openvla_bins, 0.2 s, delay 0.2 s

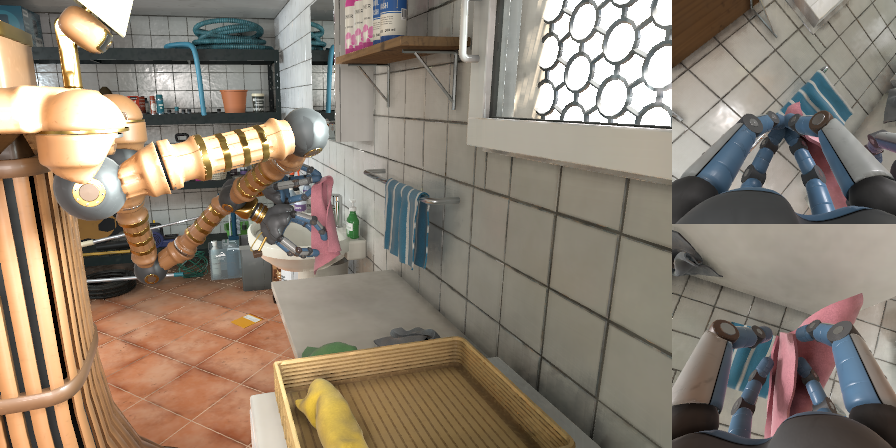R -61 62 1468, 85 48 23, 11 -57 81, 54, tips 0 -36 179, 37 0 179, 0 37 179, -37 0 179. L -61 -140 1478, 95 -12 -29, -26 24 -93, 1, tips 0 12 178, 8 1 178, 0 -9 176, -12 -3 178. Base. Camera 611, -1 -97 -25

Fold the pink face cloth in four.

128 128 128 128 128 128 71 128 128 128 128 128 128 128 128 128 128 128 128 128 128 128 128 128 128 0 128 128 128 128 128 128 128 128 128 128 128 128 128 128 128
